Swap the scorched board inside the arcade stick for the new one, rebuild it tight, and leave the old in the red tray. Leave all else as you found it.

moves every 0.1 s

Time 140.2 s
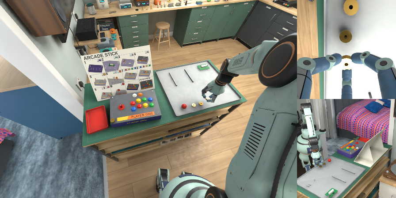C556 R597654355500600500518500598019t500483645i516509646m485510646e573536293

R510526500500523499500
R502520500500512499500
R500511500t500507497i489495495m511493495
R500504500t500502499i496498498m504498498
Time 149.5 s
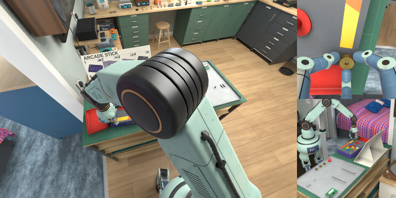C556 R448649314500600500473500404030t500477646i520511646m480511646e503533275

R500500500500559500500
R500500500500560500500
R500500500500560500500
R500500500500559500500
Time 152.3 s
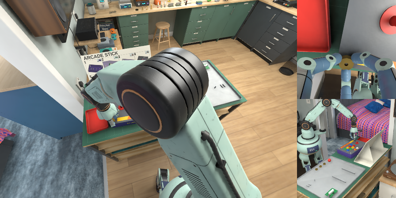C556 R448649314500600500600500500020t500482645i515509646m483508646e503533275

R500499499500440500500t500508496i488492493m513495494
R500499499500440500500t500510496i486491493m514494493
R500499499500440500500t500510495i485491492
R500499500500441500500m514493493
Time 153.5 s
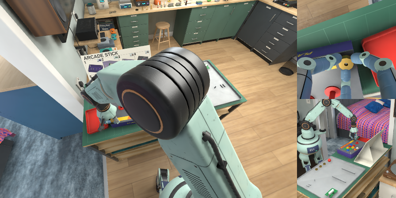C556 R448649314500600501410500543020t500482645i515508646m484508645e504533275

R500499501500441500500
R500499501500440500500
R500499501500439500500
R500499501500440500500
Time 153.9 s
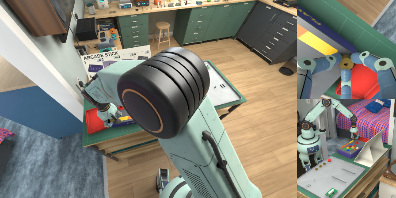C556 R448649314500600500410500457020t500482645i515508646m484508645e504533275

R500499501501440500500
R499499500501440500500
R499499500500439500500t500508497i489493494m511495495
R499499500500440500500t500503499i496498498m504498498
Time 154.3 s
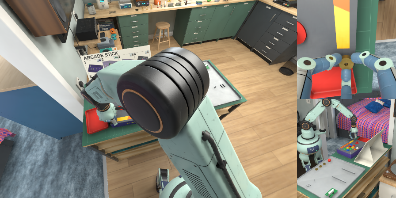C556 R448649314500600500478500402020t500482645i516508646m484508645e504533275

R499499500500448500500t500499500i501501500m499501500
R500499500500490500500t500497500i502502500m497502500
R500500500500535500500t500496500i503501500m497502500
R500500500500555500500
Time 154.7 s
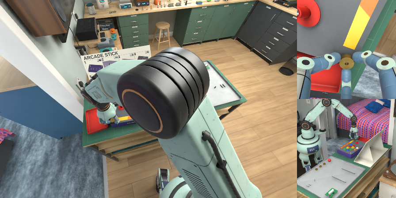C556 R448648314500600500495500400026t500479646i518510646m482510645e504533275

R500500500500559500500i503502500m498501500
R500500500500560500500t500498500m498501500
R500500500500560500500t500498501m498501501
R500500500500560500500t500498501i501501500m498501501
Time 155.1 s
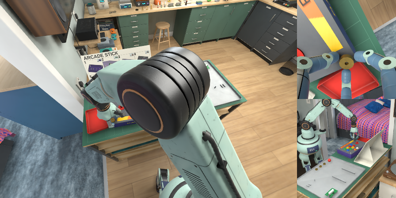C556 R448648314500600500419500441032t500476646i521512646m480511646e504533275

R500500500500560500500m499501501
R500500500500560500500t500499500
R500500500499560500500
R500500500499559500500
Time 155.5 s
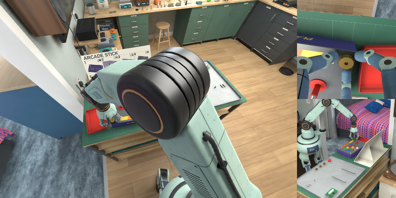C556 R448648314500600500403500526034t500475646i522512646m479512647e504533275

R500501500500560500500
R500500500500560500500
R500500500500560500500
R500500500500560500500
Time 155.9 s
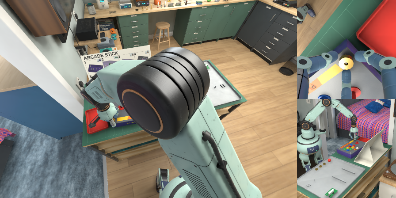C556 R448649314500600500460500592034t500475646i522512646m479512647e504533275

R500500500500560500500
R500500500500559500500
R500500500500560500500
R500500500500559500500
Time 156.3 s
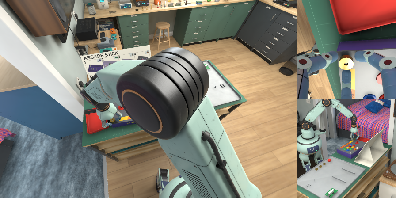C556 R448649314500600500547499588034t500475646i522512646m479512647e504533275

R500500500500559500500
R500500500500560500500
R500500500500560500500t500505500i496498500m505497500
R500500500500559500500
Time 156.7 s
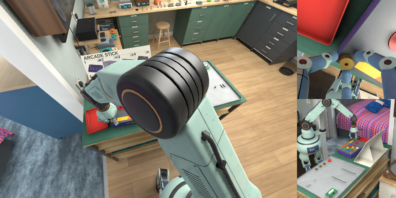C556 R448649314500600500598500518032t500476646i521512646m479512647e504533275

R500500500500555500500t500505500i496498500
R500500500500535500500t500505500i496498500m504498500
Rt500501499i498499499m503498498
R500500500500502500500t500504498i494496497m508496496
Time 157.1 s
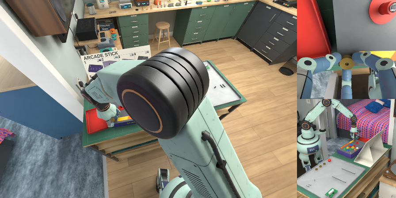C556 R448649314500600500594500466023t500481647i517510647m483510647e504533275

Rt500507496i490494494m511493493
R500500500500496500500
R500499500500475500500t500507497m510494495
R500499500500452500500i491495496
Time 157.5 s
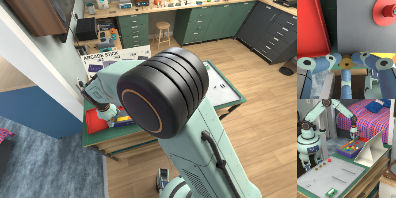C556 R448649314500600500598500480020t500482645i515509645m484508646e504533275

R500499500501442500500t500507497m511495495
R500499500500441500500t500508497i490493495m513495494
R500499500500440500500t500510496i488492494m515494493
R500499500500440500500i487491492m516494492
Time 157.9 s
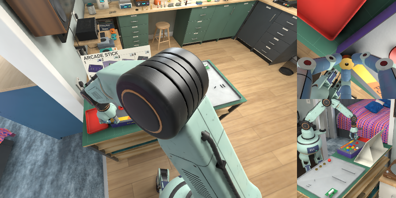C556 R448649314501600500578499563020t500482645i515510645m484508646e504533275

R500499500500440500500t500510495i488491493
R500499501500441500500
R500499501500440500500
R500499500500440500500
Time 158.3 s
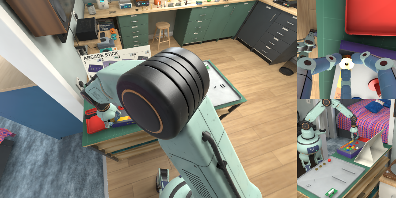C556 R448649314500600501499499600019t500482645i515509645m484508646e504533275

R499499500500440500500
R499499500500440500500
R499499500500440500500
R499499500500440500500
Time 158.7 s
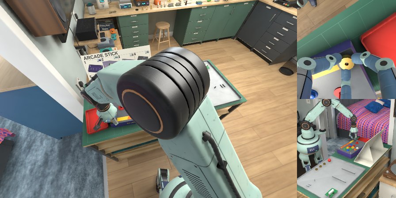C556 R448649314500600501421500561019t500482645i515509645m484508646e504533275

R499499500500441500500
R499499500500441500500
R500499500500440500500
R500499500500439500500
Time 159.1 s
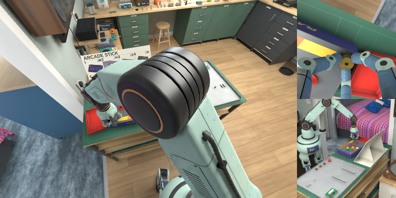C556 R448649314500600500403500477019t500482645i516509645m485508646e504533275

R500499499500441500500
R500499499500441500500m515495493
R500499500500440500500
R500499500500440500500t500508497i490493495m512496495
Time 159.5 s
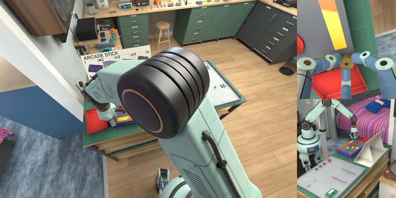C556 R448649314500600500457500410019t500482645i516509645m485508646e504533275

R500499499500440500500t500502499i497498498m504498498
R500499499500448500500t500499500i501500500m499500500
R500499500500490500500t500497500i503501500m497501500
R500500500500535500500t500496500i503502500m497502500
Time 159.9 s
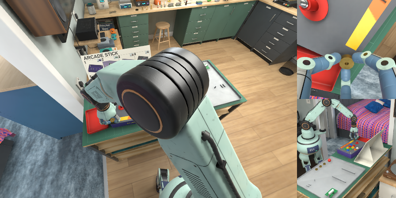C556 R448648314500600500515500401023t500480646i518510646m483508646e504533275

R501500500500556500500
R501500500500559500500m497502500
R500500500500560500500t500498500i502501500m498502500
R500500500500560500500m498502500
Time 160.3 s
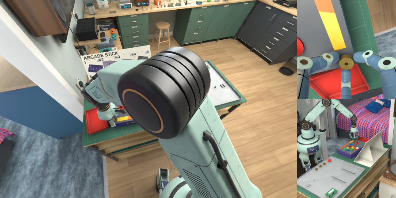C556 R448648314500600500434500425030t500477646i520511646m480510646e504533275

R500500500500559500500t500498501i502501501m498502501
R500500500500559500500
R499500500500559500500
R499500500500560500500
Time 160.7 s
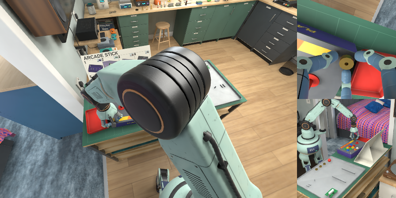C556 R448648314500600501400500504034t500475647i522512647m478512647e504533275

R500500500499560500500
R500500500499559500500
R500500500500560500500
R500500500500559500500
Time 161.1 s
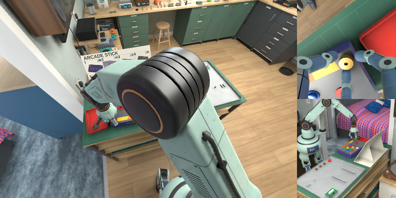C556 R448648314500600500441500581034t500475647i522512647m478512647e504533275

R501500500500560500500
R501500500500560500500
R500500500500560500500
R499500500500560500500
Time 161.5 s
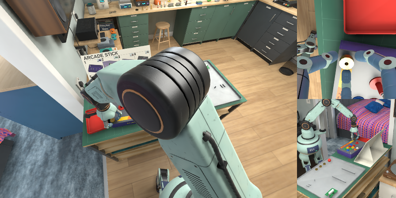C556 R448648314500600500526500597034t500475647i522512647m478512647e504533275

R500500500500560500500
R500500500500559500500
R500500500500560500500
R500500500500560500500t500505500i495497500m505498500
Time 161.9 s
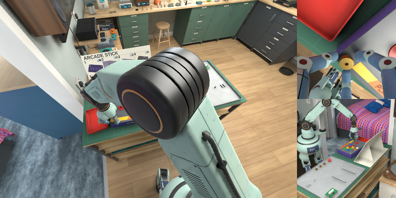C556 R448648314500600500592500540034t500475647i522512647m478512647e504533275

R500500500500560500500
R500500500500555500500t500505500i495497500m505497500
R500500500500535500500t500501499i498499499m502499499
R500500500500513500500t500505498i494497497m506496497
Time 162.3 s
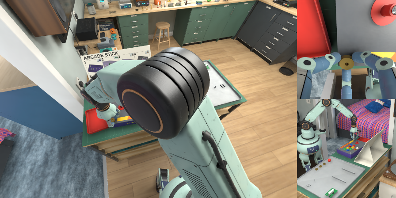C556 R448648314500600500594500467024t500480647i518510647m483510647e504533275

Rt500509496i488494494m511493494
Rt500512495i483491491m516490491
R500499500500495500500
R500499500500475500500i485491492
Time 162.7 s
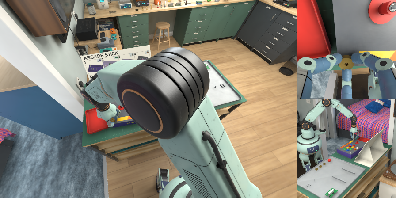C556 R448649314500600500595500468020t500483645i515509646m485509646e504533275

R500499500500453500500
R499499499500442500500m515492492
R500499499500440500500i486490492
R500499500500440500500
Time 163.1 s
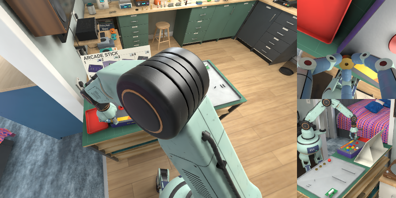C556 R448648314501600500590499544019t500483645i515509646m485509646e504533275

R500499500500440500500
R500499500500440500500
R500499500500441501500
R500499500500441501500
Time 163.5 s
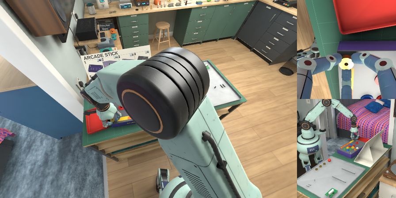C556 R448648314500600500521500598019t500483645i515509646m485509646e504533275

R500499500500440500500
R500499500500440500500
R500499500500440500500
R500499500500440500500
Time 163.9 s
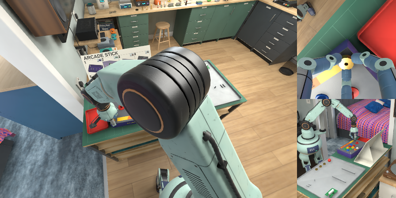C556 R448648314500600500437500578019t500482646i515509646m485509646e504533275

R500499500500440500500
R500499500500440500500
R500499500501441500500
R500499500501440500500
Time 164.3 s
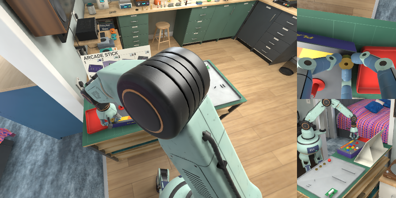C556 R448648314500600500400500500019t500482646i515509646m485509646e504533275

R500499500500440500500
R500499500500440500500
R500499500500440500500
R500499500500440500500
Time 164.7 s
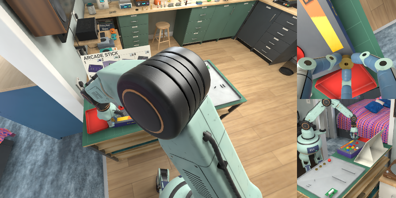C556 R448648314500600500438500421019t500482646i515509646m485509646e504533275

R500499500500441500500t500508496i490492494m511494494
R500499500500440500500t500503499i496497498m504498498
R500499500500448500500t500499500i501501500m499500500
R500499500500490500500t500497500i502502500m497502500
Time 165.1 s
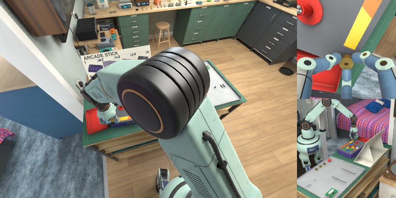C556 R448648314500600500518500402022t500481646i516510646m484510646e504533275

R500500500500534500500t500495500i504502500m496502500
R500500500500556500500m497502500
R500500500500560500500m497501500
R500500500500560500500t500498500i502501500m498501500
